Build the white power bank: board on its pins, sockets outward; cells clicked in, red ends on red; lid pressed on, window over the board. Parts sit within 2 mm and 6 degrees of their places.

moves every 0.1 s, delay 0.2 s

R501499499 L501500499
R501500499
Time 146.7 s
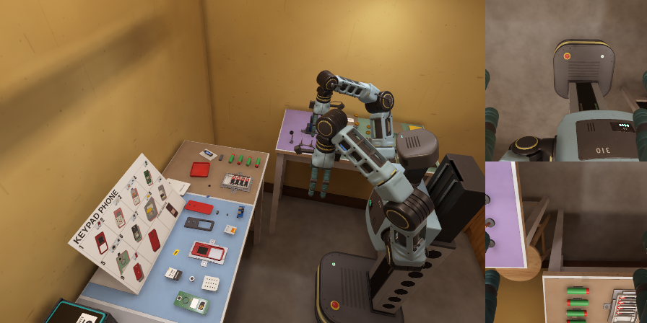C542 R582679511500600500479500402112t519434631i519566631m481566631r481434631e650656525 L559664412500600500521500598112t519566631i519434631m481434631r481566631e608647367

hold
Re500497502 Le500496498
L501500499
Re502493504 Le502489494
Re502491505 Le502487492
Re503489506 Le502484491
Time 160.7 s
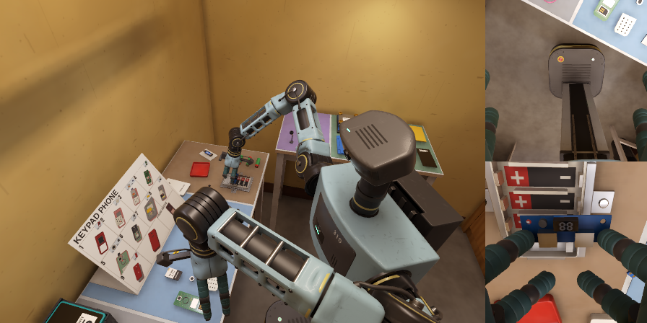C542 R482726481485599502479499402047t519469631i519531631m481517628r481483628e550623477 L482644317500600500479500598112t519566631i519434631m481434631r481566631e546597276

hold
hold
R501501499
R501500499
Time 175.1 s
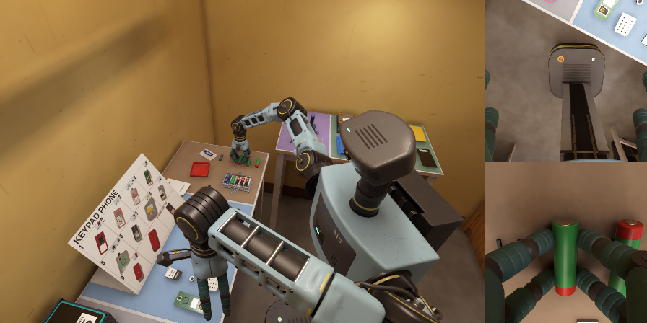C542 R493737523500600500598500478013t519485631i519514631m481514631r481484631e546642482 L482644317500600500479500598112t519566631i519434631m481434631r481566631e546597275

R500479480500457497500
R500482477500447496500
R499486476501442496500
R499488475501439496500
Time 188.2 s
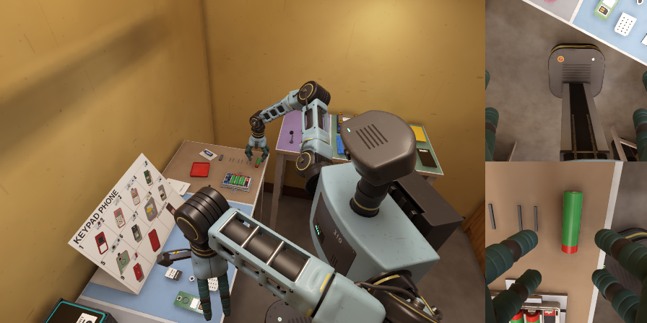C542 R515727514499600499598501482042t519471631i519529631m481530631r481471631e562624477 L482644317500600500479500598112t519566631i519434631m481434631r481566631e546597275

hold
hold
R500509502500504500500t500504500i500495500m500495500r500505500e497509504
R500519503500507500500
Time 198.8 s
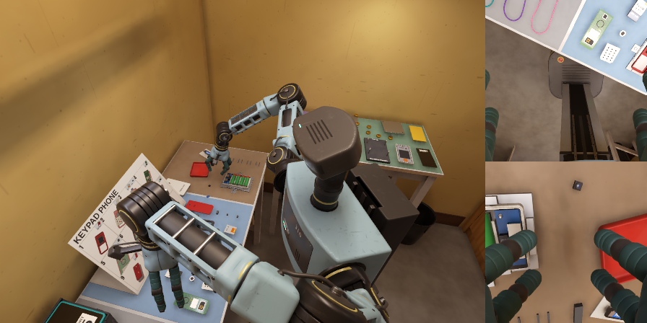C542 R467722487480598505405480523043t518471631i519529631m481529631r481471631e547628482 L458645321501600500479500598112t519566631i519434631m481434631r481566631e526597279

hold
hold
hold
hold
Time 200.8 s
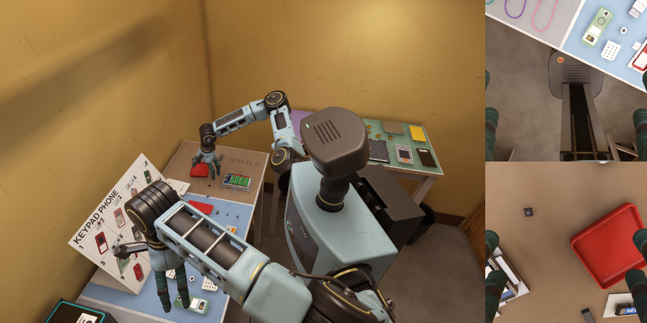C542 R451722486489599510425486565102t518441631i519559631m481559631r481441631e528640486 L461644320500600500479500598112t519566631i519434631m481434631r481566631e526597279

R470504495496542498500
R470504495496542498500
R470503494496542499500
R470504493496542499500
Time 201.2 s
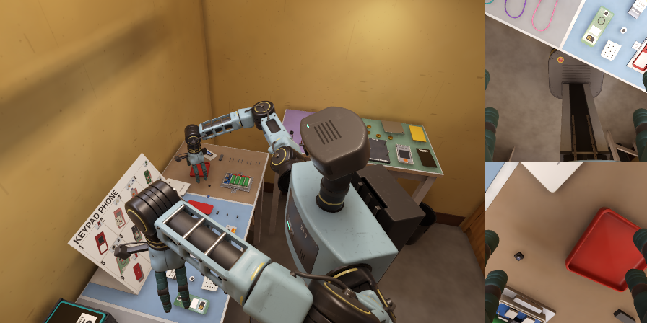C542 R442723485496600508458491590102t518441631i519559631m481559631r481441631e519648485 L461644321500600500479500598112t519566631i519434631m481434631r481566631e526597279

R469504492496541500500
R468505491496539501500
R467506489497532502500
R467507487498524502500
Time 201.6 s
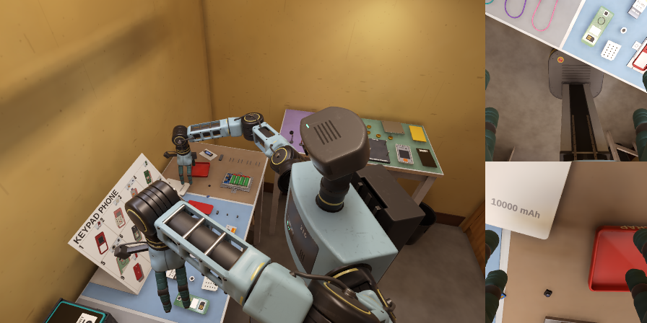C542 R431725483501600503504497600102t518441631i519559631m481559631r481441631e508659481 L461644320500600500479500598112t519566631i519434631m481434631r481566631e526597279

R472507487499514501500
R480506489
R489503493
R496501497
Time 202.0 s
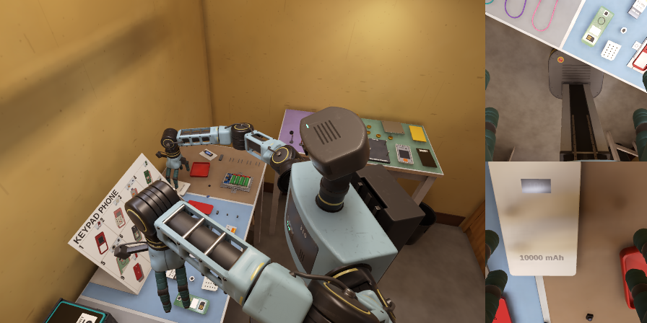C542 R421728479501600500531500595102t518441631i519559631m481559631r481441631e498666474 L461644320500600500479500598112t519566631i519434631m481434631r481566631e526597279

hold
hold
R501499499
hold
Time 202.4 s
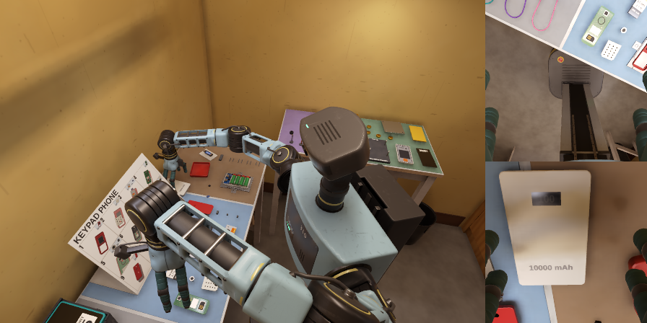C542 R419728478501600500531500595102t518441631i519559631m481559631r481441631e495667472 L462644321500600500479500598112t519566631i519434631m481434631r481566631e526597279

R499504496500500501500t500504500i500495500m500495500r500505500
R496512491
R496520488t500504500i500495500r500505500e493505493
R497523488500500501500t500504500i500495500m500496500r500505500
R498520492t500504500i500495500m500496500r500505500
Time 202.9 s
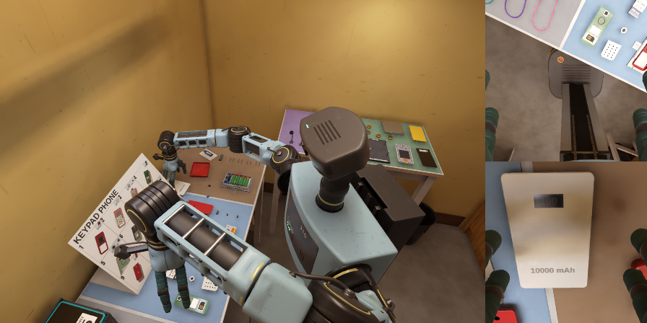C542 R418730477500600500531500595096t518444631i519556631m481556631r481444631e494668471 L462644320500600500479500598112t519566631i519434631m481434631r481566631e526597279

R500515495t500504500i500495500m500496500r500505500
R501510498t500504500i500495500m500496500r500505500
Rt500504500i500495500m500496500r500505500
Rt500504500i500495500m500496500r500505500
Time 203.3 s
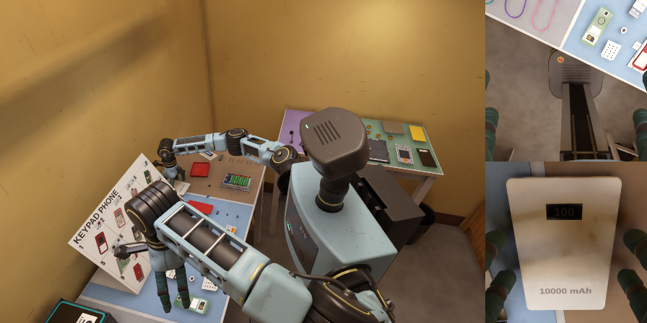C542 R417737474499600500531500595085t518449631i519550631m481551631r481450631e493670469 L461644320500600500479500598112t519566631i519434631m481434631r481566631e526597279

Rt500504500i500495500m500496500r500505500
Rt500504500i500495500m500495500r500505500
R501499499t500504500i500501500m500495500r500501500
Rt500499500i500501500m500495500
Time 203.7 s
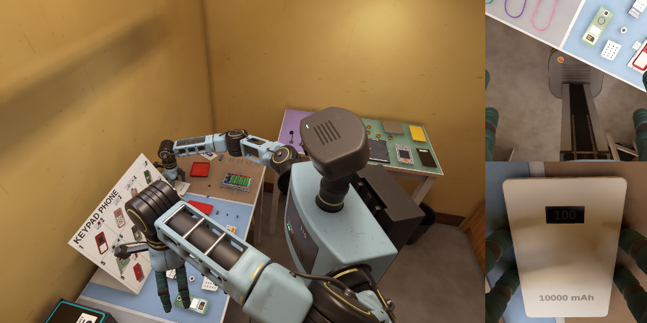C542 R417738474499600500531500595077t518453631i519546631m481548631r481454631e493670469 L462644320500600500479500598112t519566631i519434631m481434631r481566631e526597279

Rt500503500i500493500m500494500r500507500
R502497499t500512500i500478499m500481500r500521499
R502493500t500522498i500466495m500468496r500534495
R505487501t500524497i500464493m500464494r500537493
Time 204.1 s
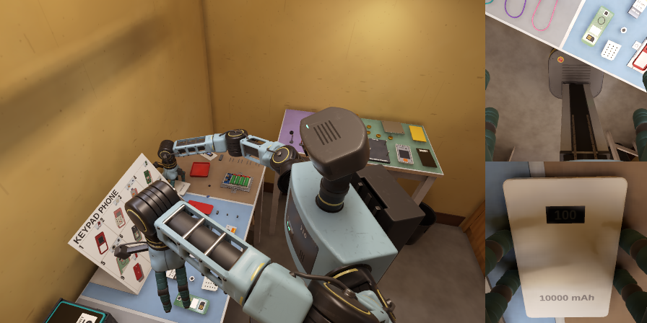C542 R417738474499600500531500595076t518454631i519546631m481546631r481454631e493670469 L462644320500600500479500598112t519566631i519434631m481434631r481566631e526597279

R510479501
R522475502i500464493
R538473504
R553475504
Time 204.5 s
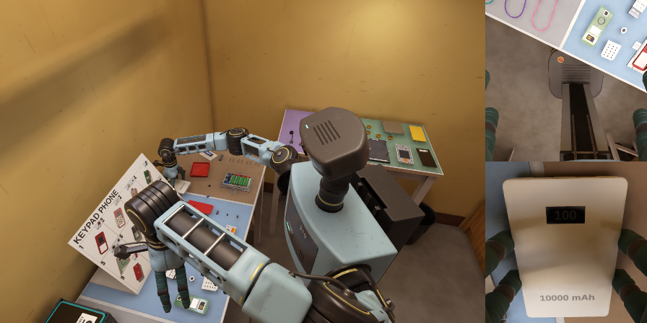C542 R417735474499600500531500595072t518456631i519544631m481544631r481457631e494668471 L461644320500600500479500598112t519566631i519434631m481434631r481566631e526597279

R564479504500499500500
R569484502500498499500
R572488500499497499500
R573491497
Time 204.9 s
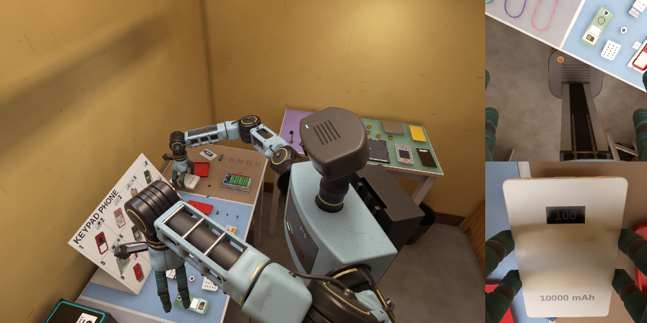C542 R432728476498600501531500595072t518456631i519544631m481544631r481457631e508659481 L462644321500600500479500598112t519566631i519434631m481434631r481566631e526597279

R573494496499497499500
R573496495499497499500
R573499493499497499500
R570501492499497499500e544463488
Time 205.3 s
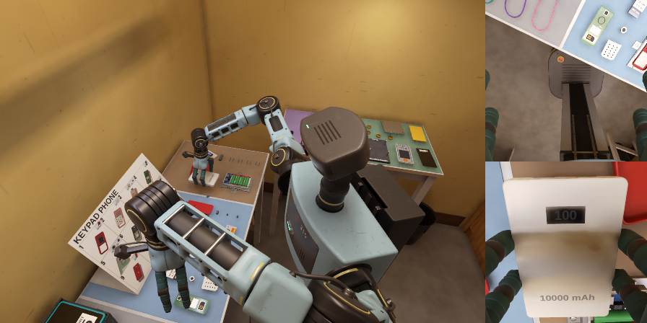C542 R454724476498600501528499596072t518456631i519544631m481544631r481457631e526641486 L462644320500600500479500598112t519566631i519434631m481434631r481566631e526597279

R565503491e540471487
R553504491
R538506492499499499500
R523505494
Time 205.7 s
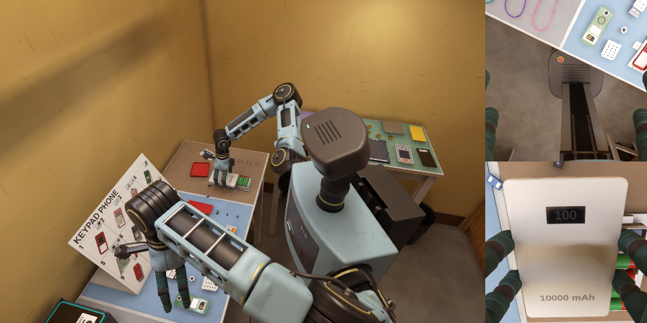C542 R479725474498600501525500597072t518456631i519544631m481544631r481457631e544625481 L462644320500600500479500598112t519566631i519434631m481434631r481566631e526597279

hold
hold
hold
hold
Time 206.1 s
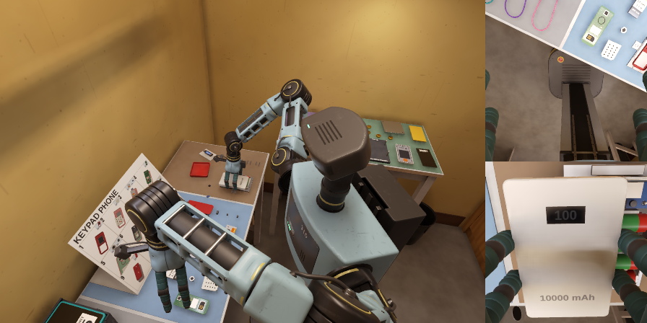C542 R487726472499600500524500597072t518456631i519544631m481544631r481457631e547623480 L462644320500600500479500598112t519566631i519434631m481434631r481566631e526597279

hold
hold
R502500500
hold
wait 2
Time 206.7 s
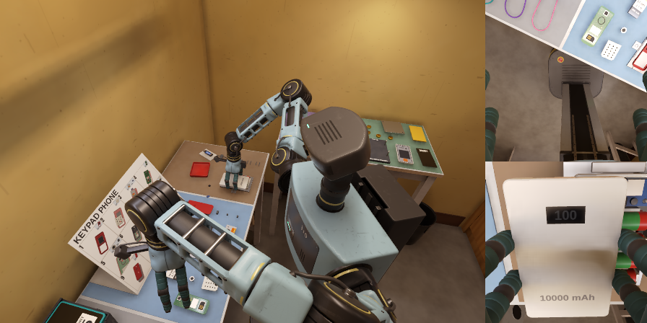C542 R487727472499600500524500597072t518456631i519544631m481544631r481457631e547623480 L462644320500600500479500598112t519566631i519434631m481434631r481566631e526597279

R501499500
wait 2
R503500507
R505502516
R508507527500501500500
R509511532
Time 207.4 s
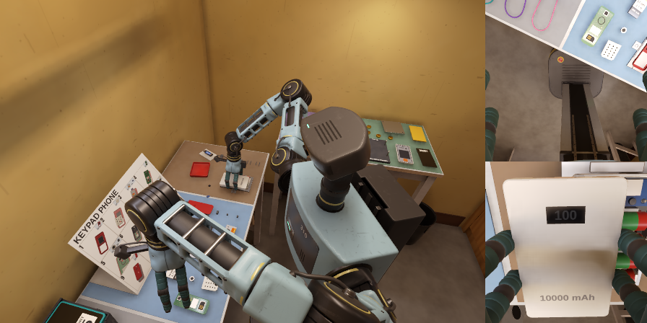C542 R487727473499600500524500597072t518456631i519544631m481544631r481457631e547623480 L461644320500600500479500598112t519566631i519434631m481434631r481566631e526597279

R507514525
R504514514
R502512505
R502510500
